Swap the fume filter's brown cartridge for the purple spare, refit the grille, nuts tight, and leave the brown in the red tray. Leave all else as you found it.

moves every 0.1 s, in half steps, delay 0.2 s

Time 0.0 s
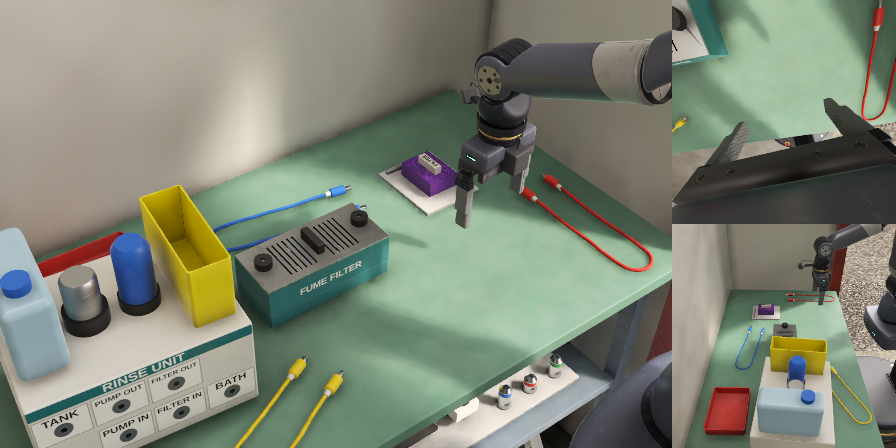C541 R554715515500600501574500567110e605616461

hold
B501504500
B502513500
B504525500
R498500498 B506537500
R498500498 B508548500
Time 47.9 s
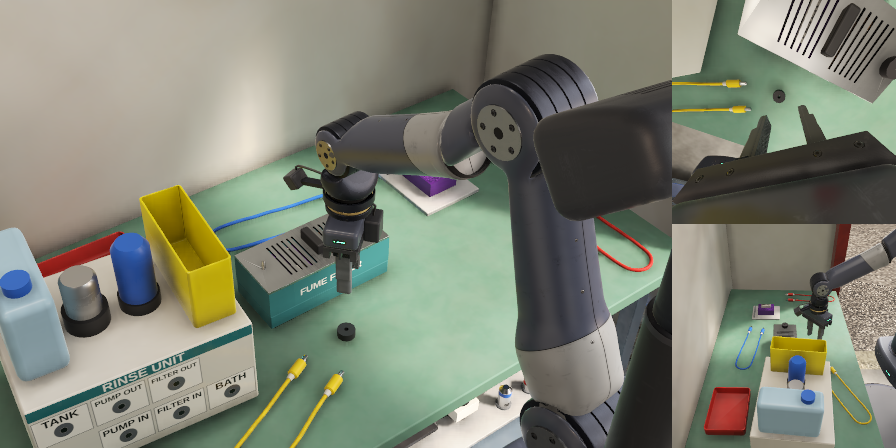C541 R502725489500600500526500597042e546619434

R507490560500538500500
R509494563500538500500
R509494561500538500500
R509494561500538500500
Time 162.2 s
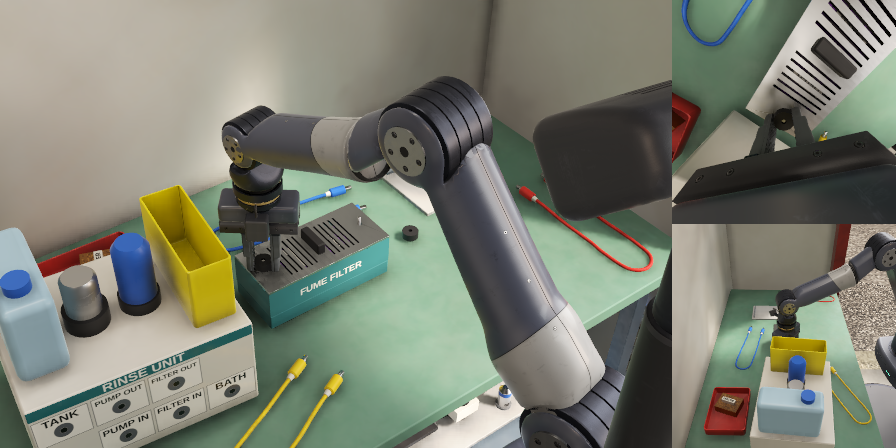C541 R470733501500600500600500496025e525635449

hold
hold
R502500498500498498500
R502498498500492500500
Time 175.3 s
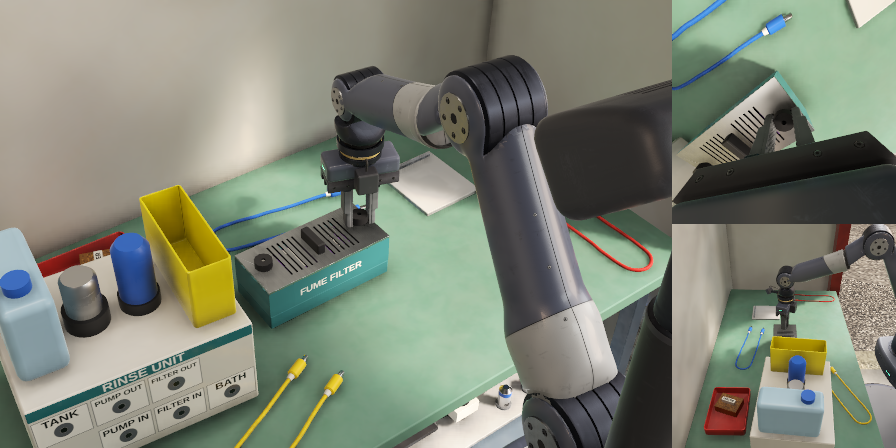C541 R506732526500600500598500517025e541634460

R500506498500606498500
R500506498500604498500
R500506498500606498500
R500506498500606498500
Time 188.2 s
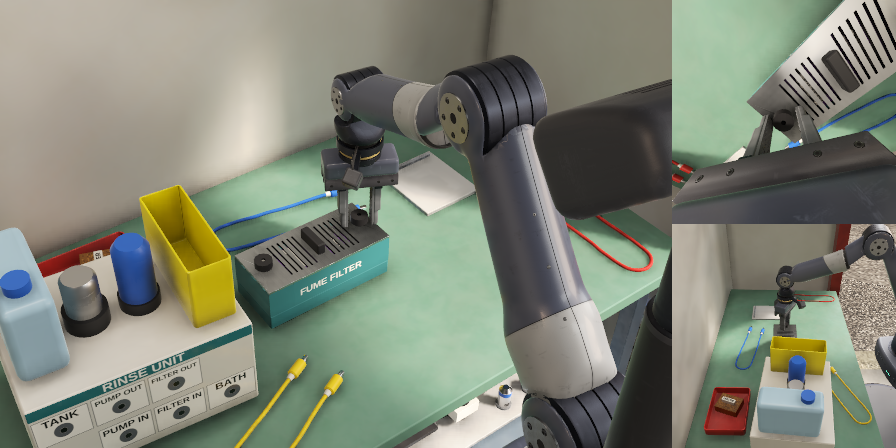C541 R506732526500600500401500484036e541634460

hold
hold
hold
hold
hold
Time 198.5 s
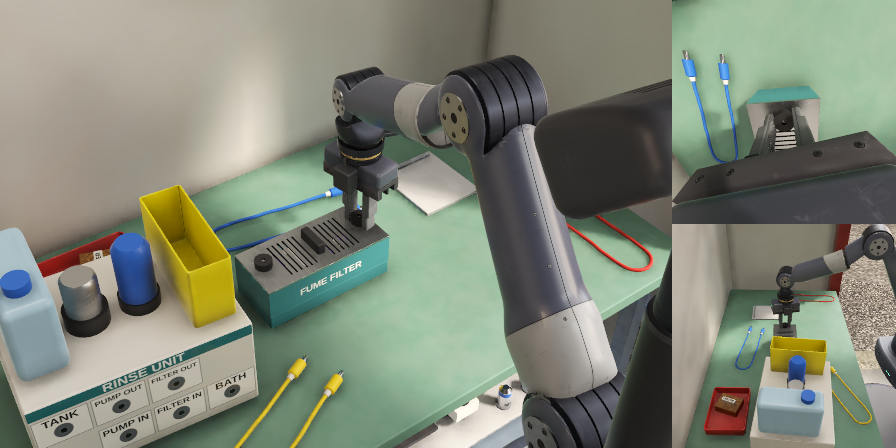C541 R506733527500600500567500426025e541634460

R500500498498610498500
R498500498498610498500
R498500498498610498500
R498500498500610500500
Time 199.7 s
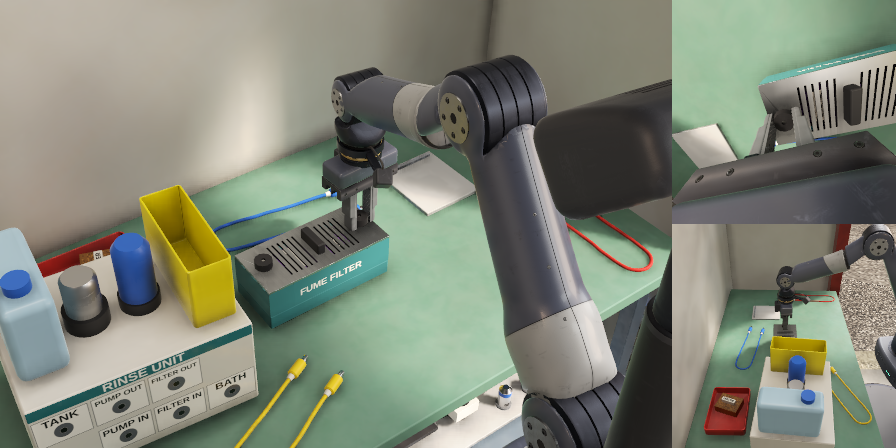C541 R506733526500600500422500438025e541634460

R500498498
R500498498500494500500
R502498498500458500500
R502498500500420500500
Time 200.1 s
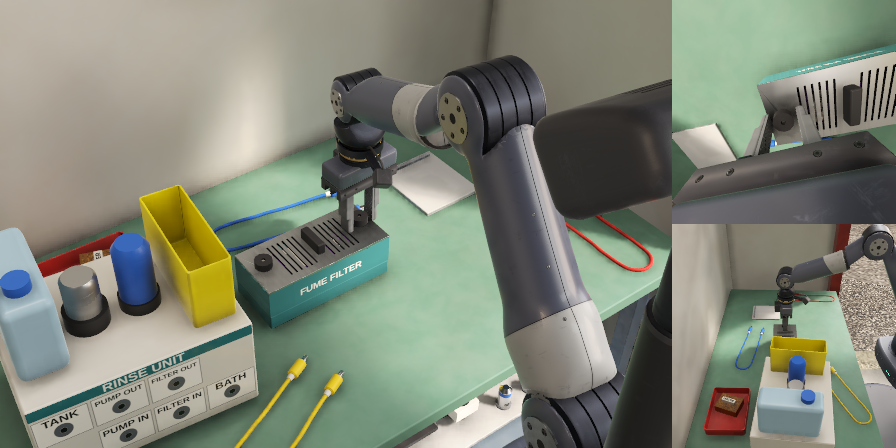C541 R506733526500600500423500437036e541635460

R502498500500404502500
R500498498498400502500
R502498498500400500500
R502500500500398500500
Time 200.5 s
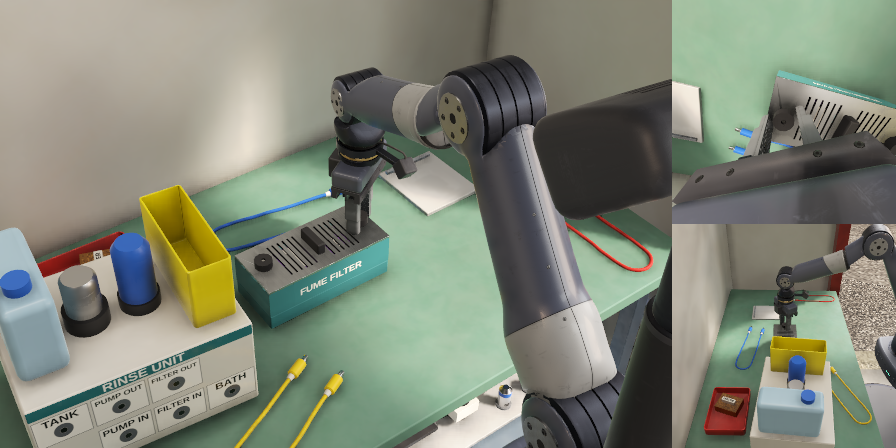C541 R506733526500600500470500404036e541634460

R502498498500398500500
R500498498500400500500
R500498498500398500500
R502500500500398500500
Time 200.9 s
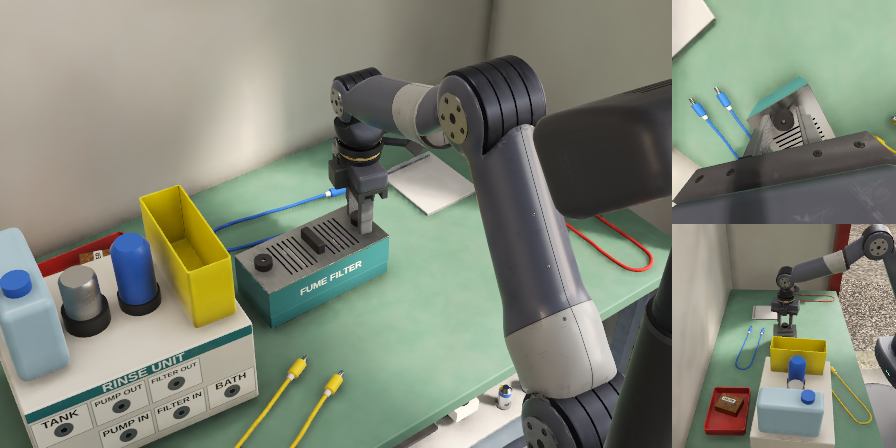C541 R506733526501600500544500410036e541635460

R502498500498398500500
R502498500498400500500
R500498498500400502500
R502500498500400502500
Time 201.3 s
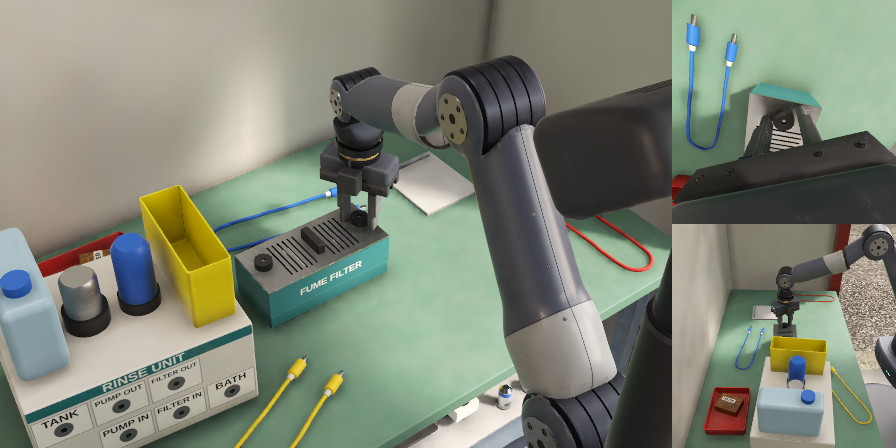C541 R506733526501600500594499467036e541635460

R502498500500400500500
R500498500500398500500
R500498498500398500500
R502498498500398500500
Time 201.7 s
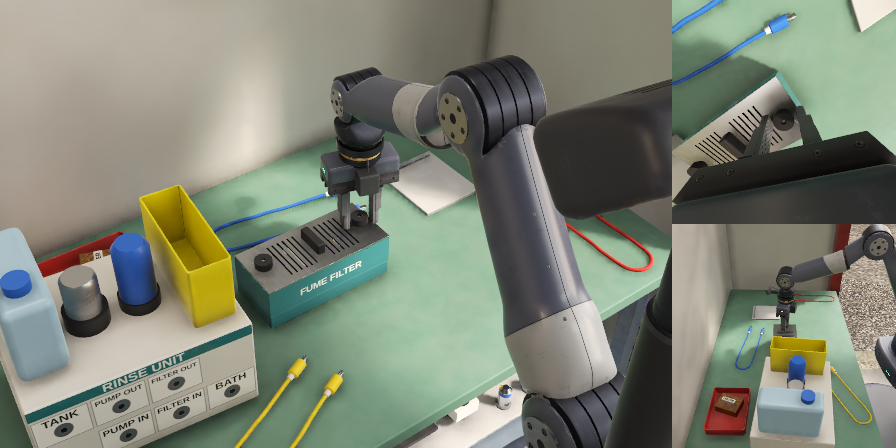C541 R506733527501600500592499540036e541634460

R502498498500400500500
R500500500500400500500
R500500500500400500500
R500498498500408500500
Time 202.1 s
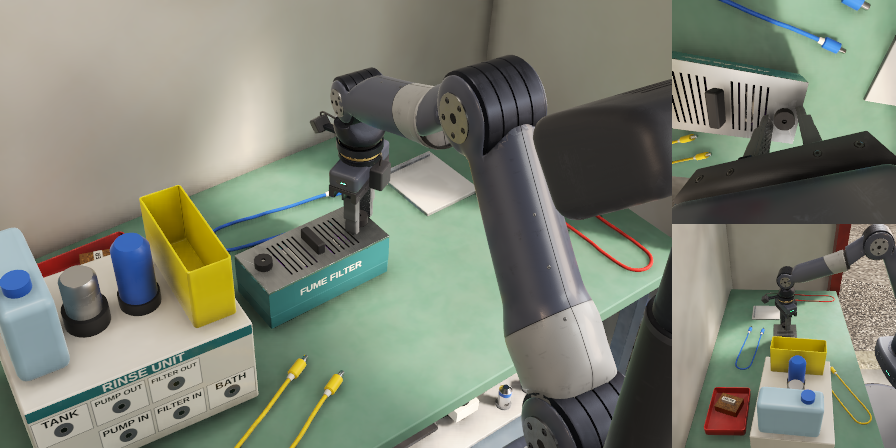C541 R506733526500600501538499593036e541634459

R502498498500442500500
hold
hold
R502498500500500500500
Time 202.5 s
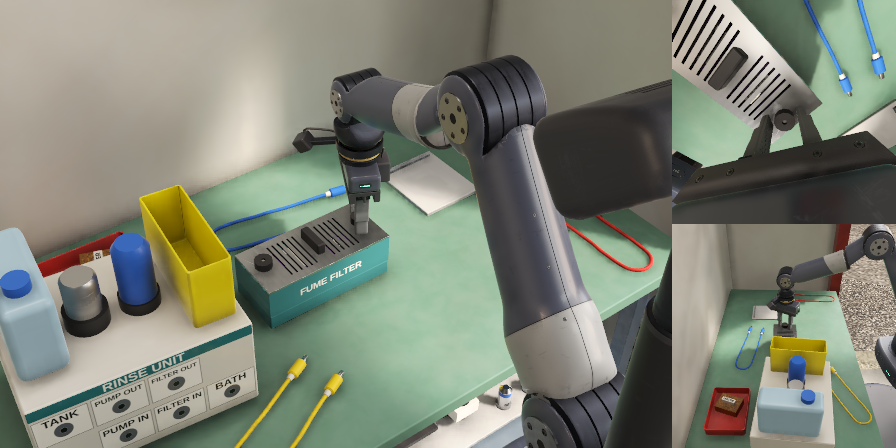C541 R506733526500600501485499599036e541634459

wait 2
R500498498500500502464
hold
R502498498500500500500
hold
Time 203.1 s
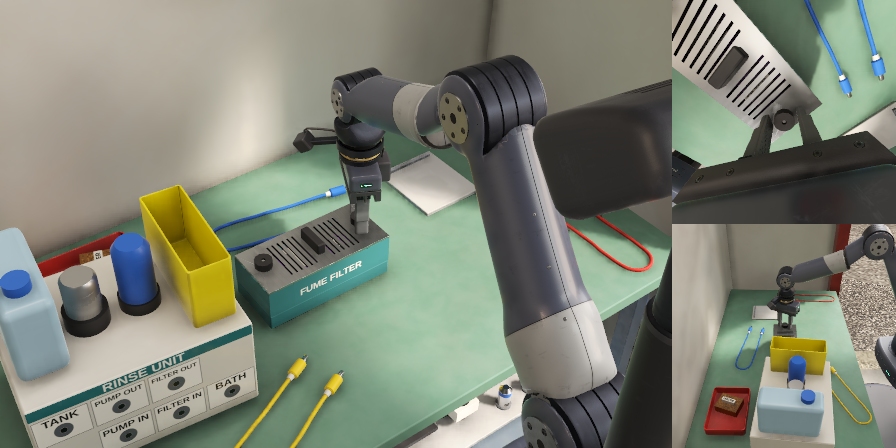C541 R506733526500600501485499599032e541634460

R502500498500508500500
R502500498500542500500
R502500498500580500500
R502500498500598500500
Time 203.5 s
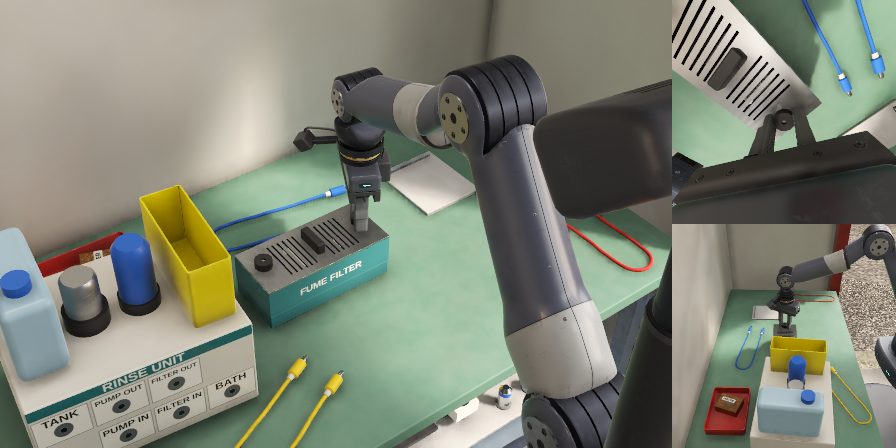C541 R506733526500600501491499600027e541634460

R502500498500602500500
R502500498500600500500
R502500498500600498500
R502500498500600498500
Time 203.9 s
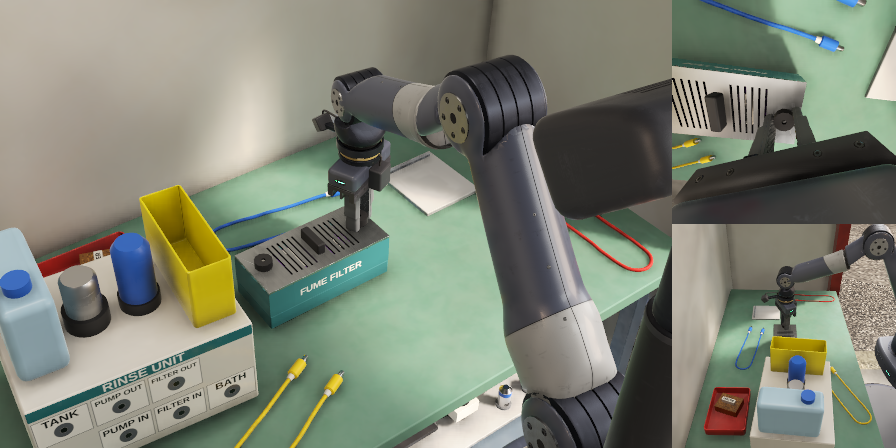C541 R506733527500600501559499581027e541634460

R502500498500600500500
R502500498500602500500
R500500496500602500500
R500500496500600498500
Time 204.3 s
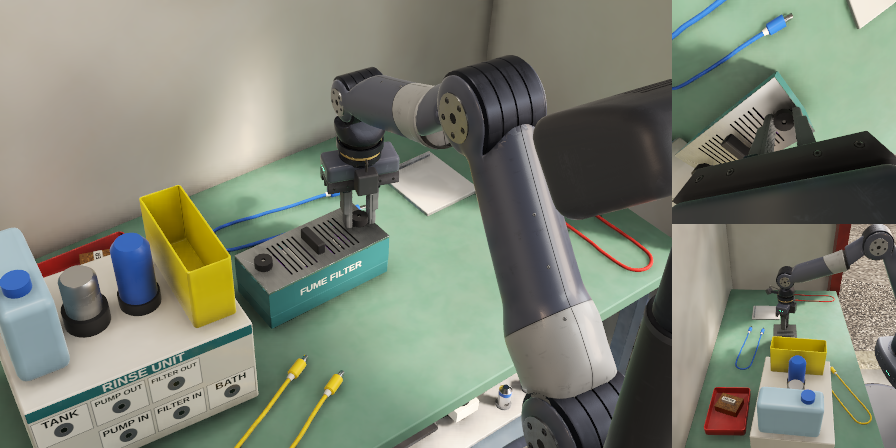C541 R506733527500600500598500518027e541634460

R500500496500600498500
R500500498500602498500
R500500498500602498500
R500500498500600498500
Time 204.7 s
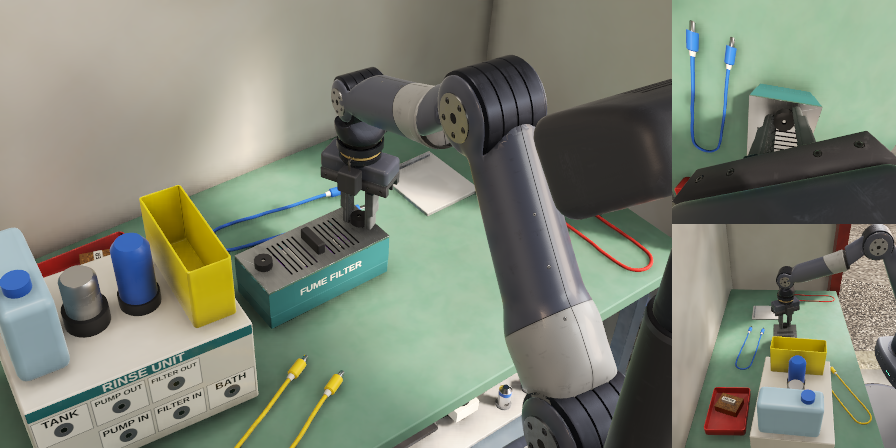C541 R506733527500600500584500445027e541634460

R500500498500600500500
R500500498500592500500
R500500498500586500500
R500500498500572500500
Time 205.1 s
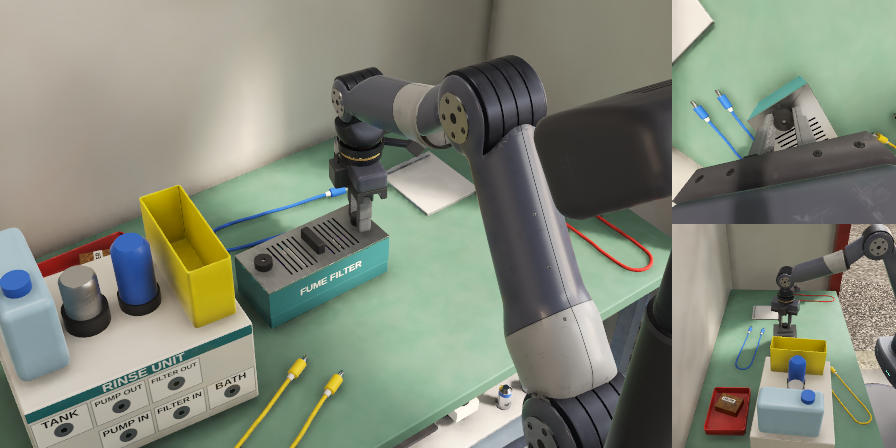C541 R506733527500600500524500403027e541635460

R500500498500558500500
R500500498500536500500
hold
hold
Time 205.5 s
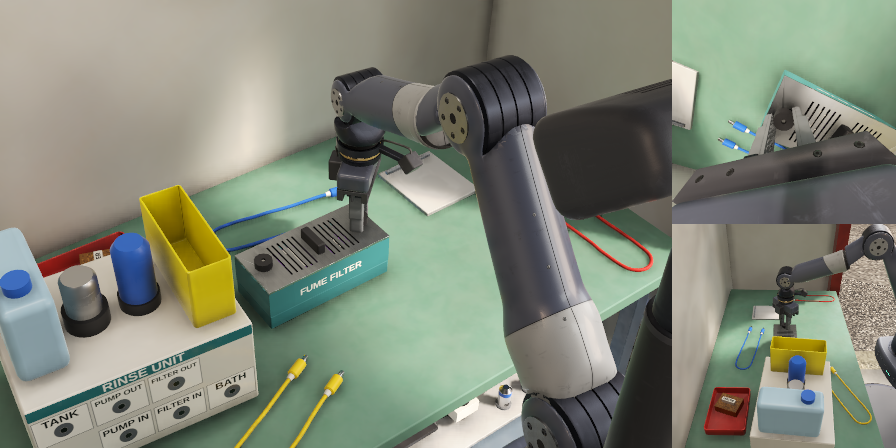C541 R506733526500600500476500403026e541634460

R502498498498520500500
R502498498498542500500
R502498498500546500500
R502498498500540500500
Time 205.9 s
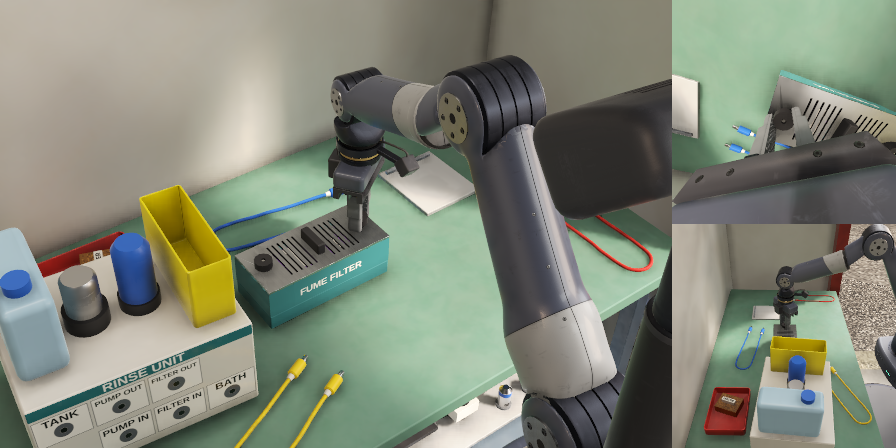C541 R506733527500600500464500407025e541635460

R502498498500524500500
hold
hold
R500498498500504500535
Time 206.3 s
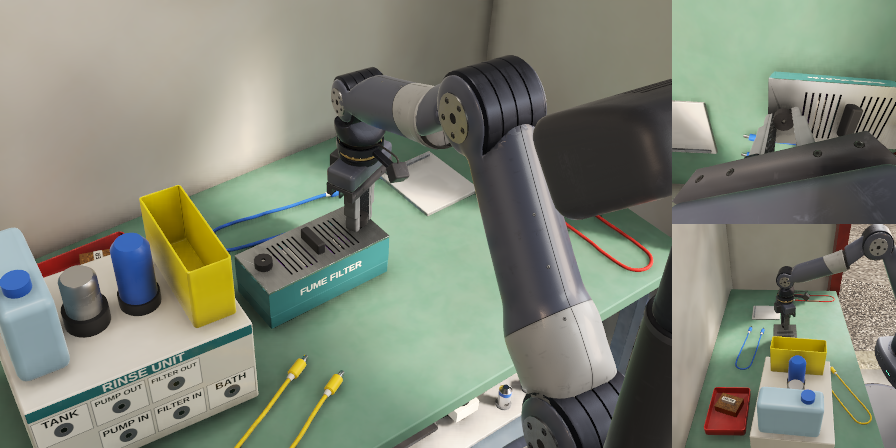C541 R506733527500600500445500417025e541635460

hold
hold
R502500498500500500500
hold
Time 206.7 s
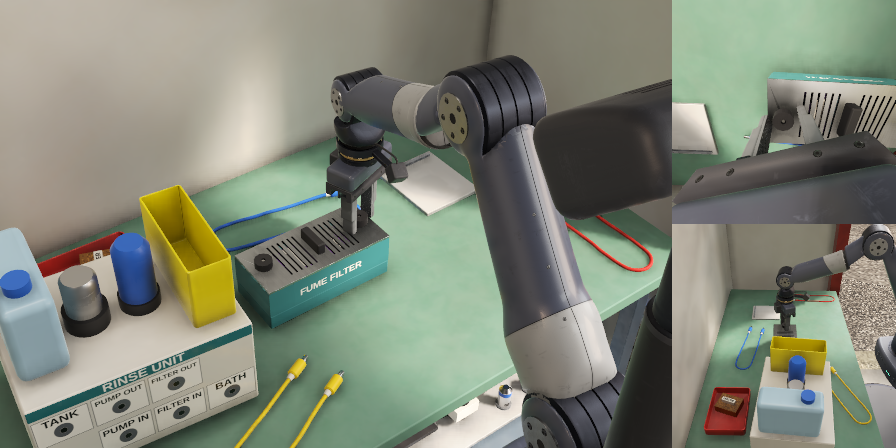C541 R506733526500600500443500418044e541635460

hold
R500494500
R500478500500494500500
R502460496500488500500
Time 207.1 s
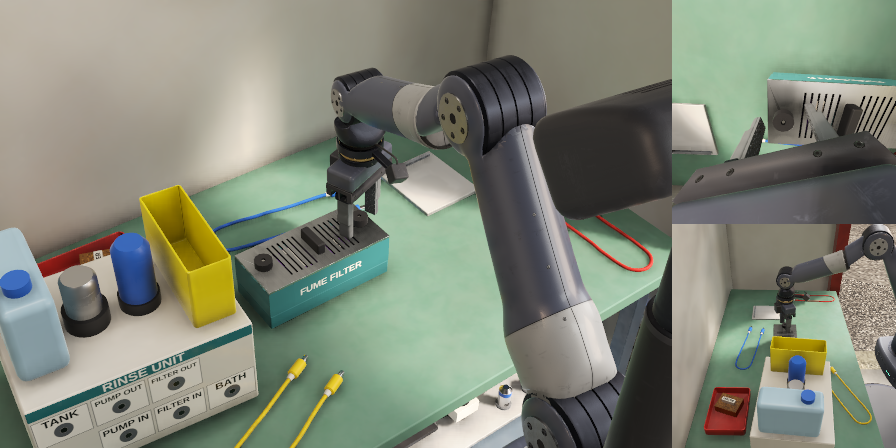C541 R506733526500600500443500418060e541635460

R509446488500482500500
R513440477500476500500
R522434459500474500500
R529430445500472500500
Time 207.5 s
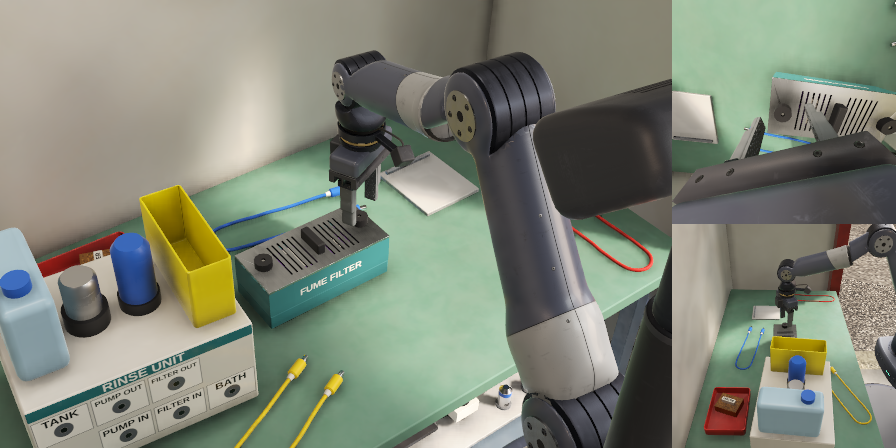C541 R507724525500600500452500412060e542632457

R529430443500474500500
R527436445498474500500
R522452457498476500500
R518466471500480500500
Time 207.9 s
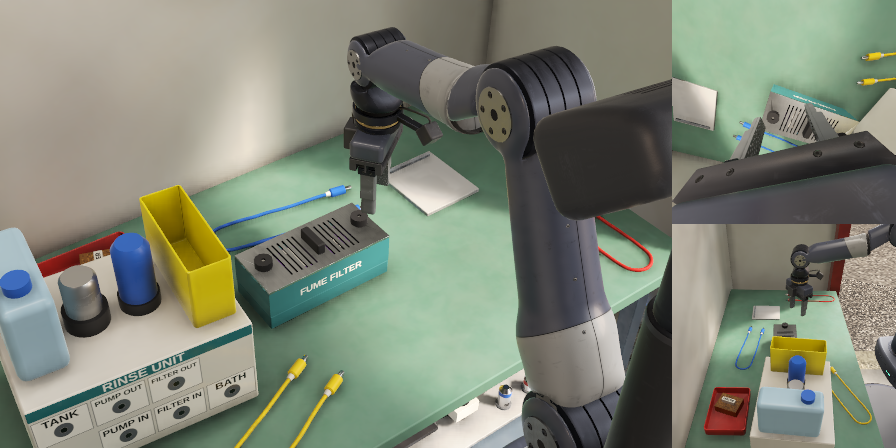C541 R513709514500600500471500404060e549623444

R509480484500488500500
hold
hold
hold
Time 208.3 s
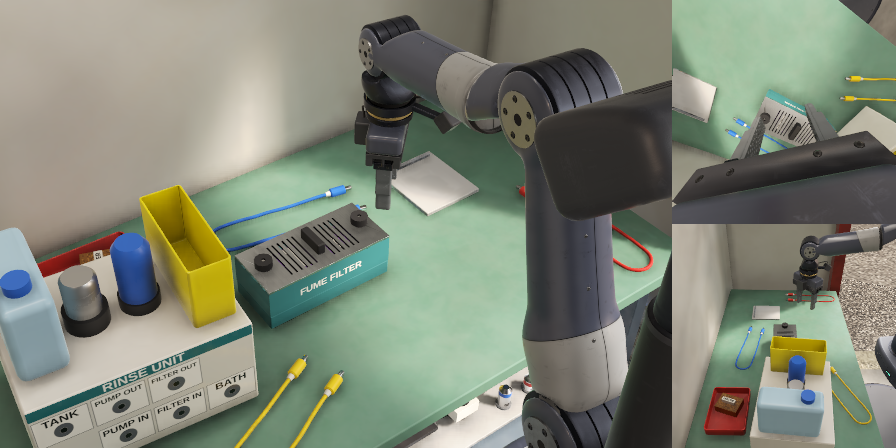C541 R515703508500600500484500401060e553619436

R502500500
hold
hold
R502502500
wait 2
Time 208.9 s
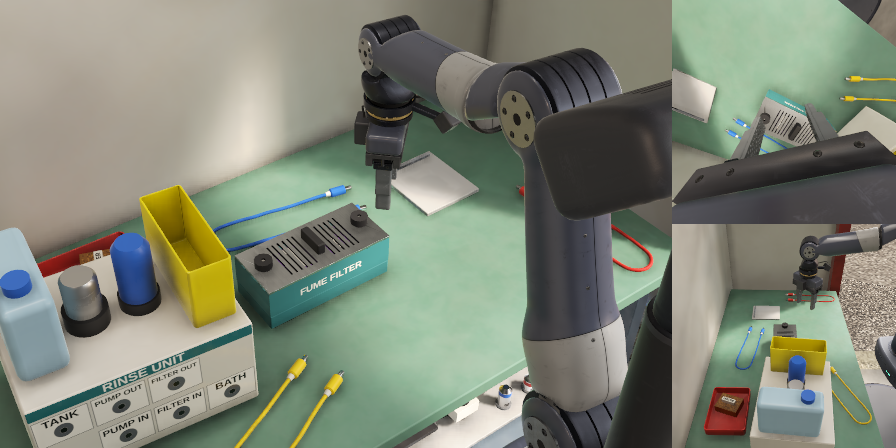C541 R515703509500600500483500401060e553619437

hold
hold
hold
hold
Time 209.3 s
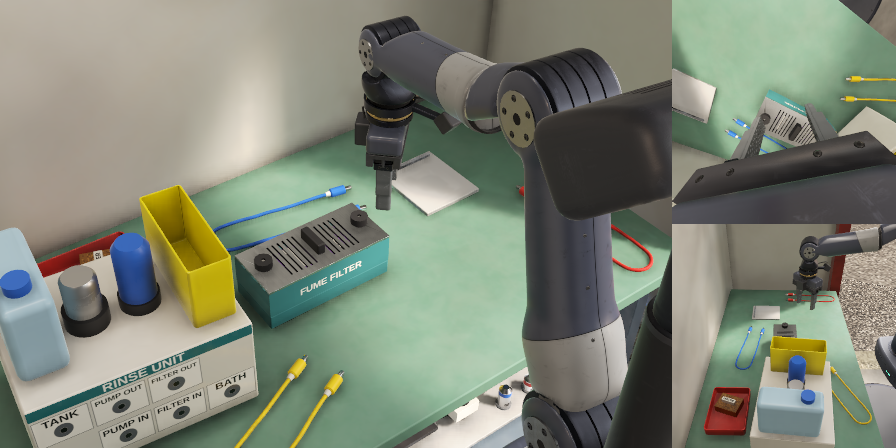C541 R516703509500600500483500401060e553619437

hold
hold
hold
hold
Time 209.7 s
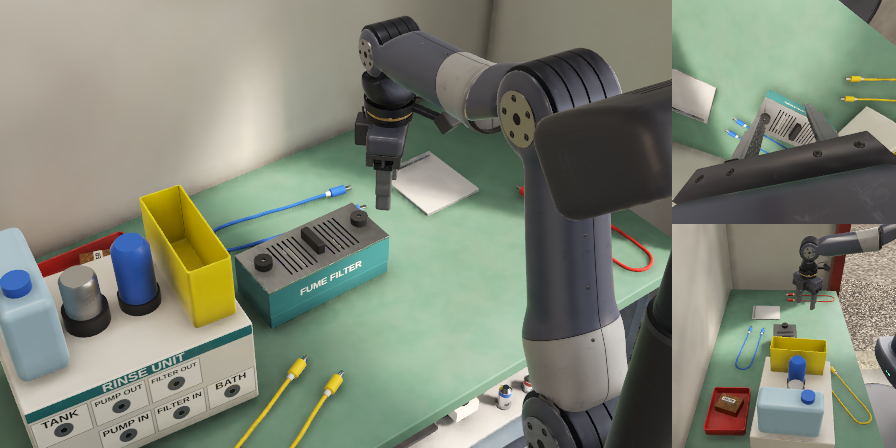C541 R516703509500600500483500401060e553619437

hold
hold
hold
hold
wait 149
done
